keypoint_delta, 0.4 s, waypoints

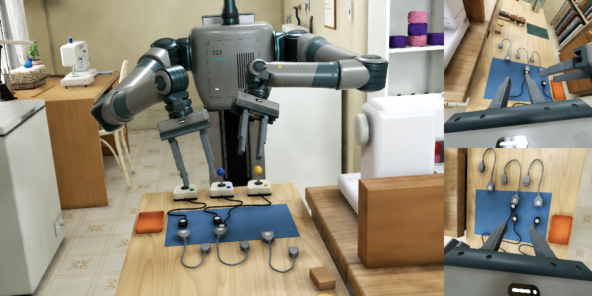R -86 462 1324, 22 96 -18, -98 22 1, 62. L 51 419 1385, -15 69 -71, -91 -38 -17, 40. Camera 587, -2 28 96, 100 6 0

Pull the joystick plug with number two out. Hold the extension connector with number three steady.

R576566416442520477440484501 L416627423503506503513460464
